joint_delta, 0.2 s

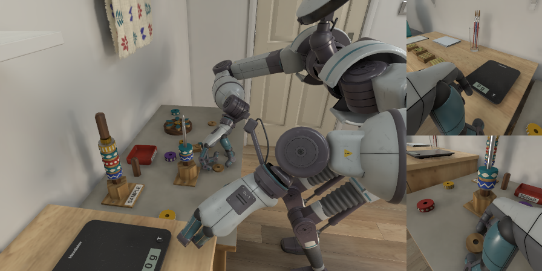R joints 102 36 -94 134 30 -62 98, 508 129 7, -16 44 -89, 95 32 -1, 34, tips 24 21 139, 23 96 140, 9 54 93. L joints 96 114 -69 131 60 -45 96, 544 557 183, 37 -33 -87, -66 -75 1, 36, tips 23 -19 141, 23 -97 143, 8 -54 93. Torso joints 333. Camera 516 908 605, 5 -86 -50, -100 -5 -2

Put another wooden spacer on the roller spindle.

R497500499499498501500494t500505494i501495495m500500500 L500500500500500500500499t500500500i500499501m500499500
